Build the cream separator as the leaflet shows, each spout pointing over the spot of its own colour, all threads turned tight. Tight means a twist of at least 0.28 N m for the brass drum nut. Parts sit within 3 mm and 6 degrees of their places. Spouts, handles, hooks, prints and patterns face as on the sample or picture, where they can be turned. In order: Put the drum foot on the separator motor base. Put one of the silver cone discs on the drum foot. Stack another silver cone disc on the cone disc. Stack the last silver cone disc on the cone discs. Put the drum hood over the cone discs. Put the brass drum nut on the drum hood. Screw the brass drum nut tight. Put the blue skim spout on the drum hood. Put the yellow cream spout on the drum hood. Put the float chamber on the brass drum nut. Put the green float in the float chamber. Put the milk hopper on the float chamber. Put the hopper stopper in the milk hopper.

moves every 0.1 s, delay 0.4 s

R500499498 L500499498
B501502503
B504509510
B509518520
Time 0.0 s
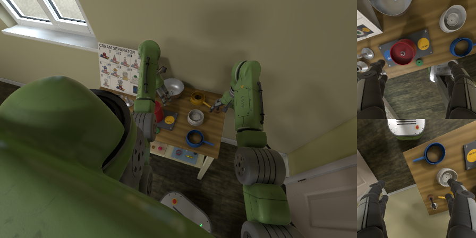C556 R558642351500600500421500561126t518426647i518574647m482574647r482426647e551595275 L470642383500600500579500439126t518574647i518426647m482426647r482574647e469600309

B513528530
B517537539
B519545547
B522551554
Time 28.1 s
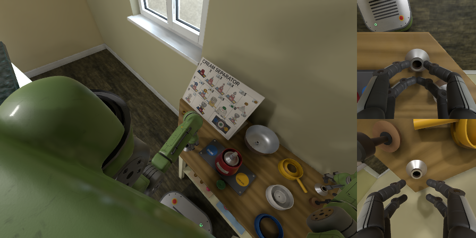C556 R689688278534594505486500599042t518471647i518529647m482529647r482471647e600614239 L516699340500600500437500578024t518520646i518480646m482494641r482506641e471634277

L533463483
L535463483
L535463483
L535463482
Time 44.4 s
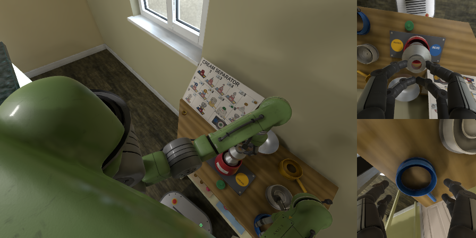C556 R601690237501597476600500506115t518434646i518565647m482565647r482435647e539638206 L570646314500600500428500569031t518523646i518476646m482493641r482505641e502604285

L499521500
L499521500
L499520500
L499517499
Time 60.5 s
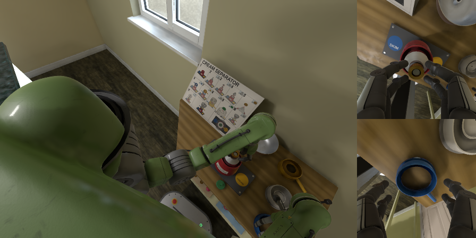C556 R601691237501597476600500506115t518434646i518565647m482565647r482435647e539638206 L567662310500600500595500468035t519526647i518474647m482474647r482525647e499623284

L499500500500442500500
L499500500500441500500
L499499499500441500500
L499499500500442500500
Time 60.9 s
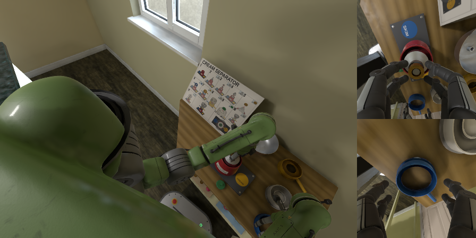C556 R601691237501597476600500506115t518434646i518565647m482565647r482435647e539638206 L567662310500600500588500548034t518525647i518475647m482475647r482525647e498619283

L499499500500442500500
Re500501500 L499499500500441500500e499493499
L499499499501441500500
L499500499500441500500
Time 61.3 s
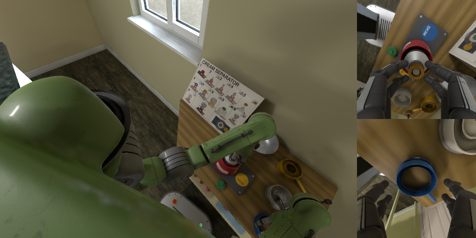C556 R601691237501597476600500506115t518434646i518565647m482565647r482435647e539638206 L567662310500600500524500597033t519525647i518475647m482476647r482524647e497615283

L499499499500442500500
L499499500500442500500e499497500
L499499500501441500500
L499500500500441499500e500501500
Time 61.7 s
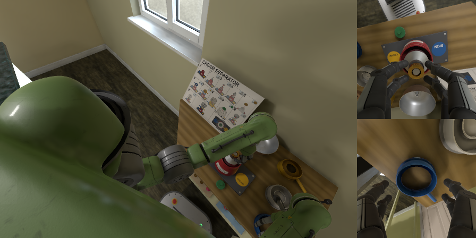C556 R601690237501597476600500506115t518434646i518565647m482565647r482435647e539638206 L567661310500600500453500588033t519525647i518475647m482476647r482524647e496611283

Re500498500 L499499499500442499500e500504500
L498500499500441500500
L499499500500441500500e501498500
L499500500500441500500e500499500
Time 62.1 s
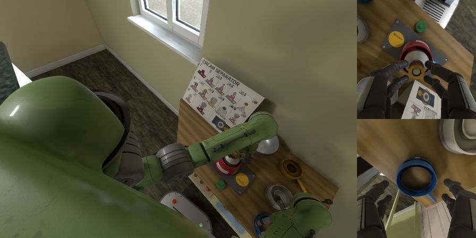C556 R601690238501597476600500506115t518434646i518565647m482565647r482435647e539637206 L567661310499600500401499515033t519525647i518475647m482476647r482524647e496608283

L499499500500442500500e500502500
L499499500501442500500e500500500
L499500499501441500500e500500500
L499499499500441499500e500501500
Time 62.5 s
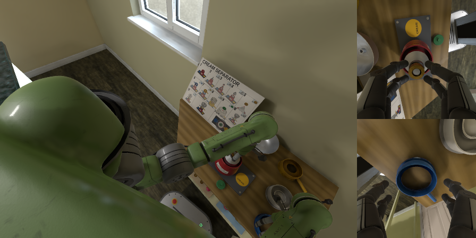C556 R601690238501597476600500506115t518434646i518565647m482565647r482435647e539637206 L567661310500600500422500437033t519525647i518475647m482476647r482524647e496607283

L499499499500441499500e499500500
L499500500500441500500t500494500i500506500m500506500r500494500e500499500
L499499500500441500500t500488500i500511500m500511500r500488500e501498500
L499500500500454500500t500488500i500512500m500512500r500488500
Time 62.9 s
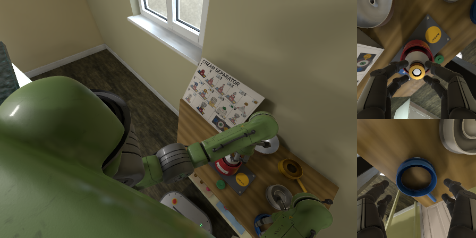C556 R601689237501597476600500506115t518434646i518565647m482565647r482435647e539637206 L567660310499600500493500400033t519525647i518475647m482476647r482524647e496608282

L499499499500476500500t500496499i500505499m500505499r500494499
L498500499t500493496i500511495m500512495r500488495
Lt500488493i500518491m500520490r500480490
L499499500t500490496i500515494m500517493r500484493
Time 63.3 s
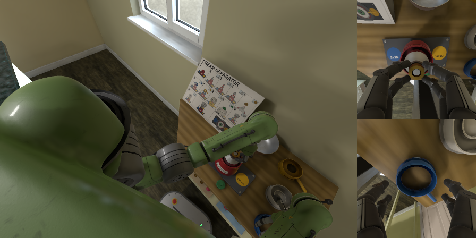C556 R601690237501597476600500506115t518434646i518565647m482565647r482435647e539637206 L567661310500600500561500421023t519519647i518480647m482480647r482520647e496607283

Li500513495
L499498500501501500500m500515494
L499498500501503500500i500513494
L499498499500520500500
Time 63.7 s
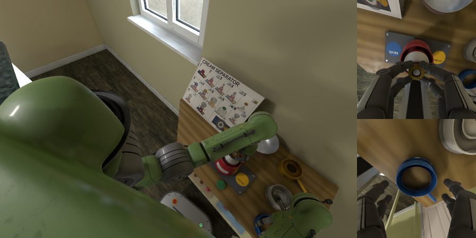C556 R601690237501597476600500506115t518434646i518565647m482565647r482435647e539637206 L567661310500600500576500436009t519513645i518487645m482486646r482514646e496607282

L499498499500542500500
Re500499500 L499499500500556500500t499491496i500514494m500516493r500484493e502511501
L499499500500558500500t499489495i500517492m500518492r500481491
L499499500499559500500t499487494i500519491m500521490r500479490
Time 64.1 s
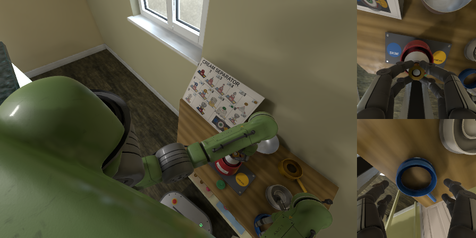C556 R601690237501597476600500506115t518434646i518565647m482565647r482435647e539637206 L567661310499600500574501433009t519513645i518487645m482486646r482514646e496607282

L499499500500559500500i500520490m500522490r500478489
Re500499500 L499499500500559500500e502512501
L499498500500559500500
L499498500499559500500
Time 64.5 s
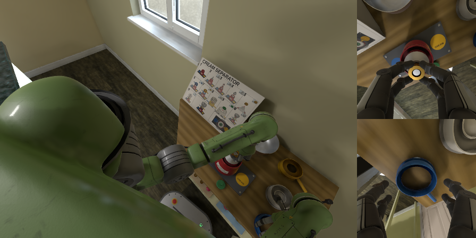C556 R601689237501597476600500506115t518434646i518565647m482565647r482435647e539636206 L567661310500600500517500401009t519513645i518488645m482486646r482514646e496610282

L499498500500559500500
L498499500500559500500
L499499499500559500500
L499499500500559500500
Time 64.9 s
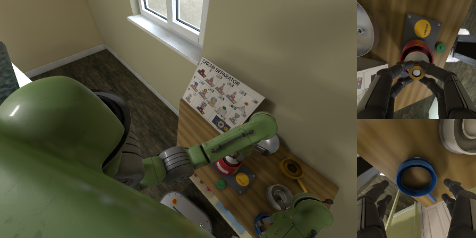C556 R601689237501597476600500506115t518434646i518565647m482565647r482435647e539636206 L567660310500600500431500428008t519512645i518488645m482487645r482514646e497614283

L499499500500559500500
L499499500500559500500
L499499500500559500500e502500500
L499499500500559500500e501497500
